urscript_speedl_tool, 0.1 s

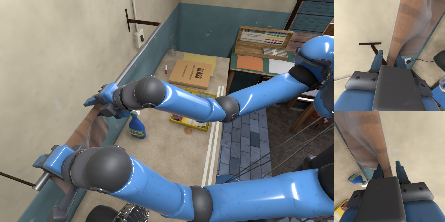R -229 402 374, -83 50 25, -48 -86 14, 36. L -285 400 180, -83 51 24, 49 86 -14, 36. Base. Camera 1845, -1 75 66, 100 1 0

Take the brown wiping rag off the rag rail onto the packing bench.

speedl(in_tool([0.000, 0.000, 0.000, 0.00, 0.00, 0.00]), a=5) # right
rq_move(161) # right
speedl(in_tool([0.000, 0.000, 0.000, 0.00, 0.00, 0.00]), a=5) # left
rq_move(161) # left
set_base([0.000, 0.000, 0.00])
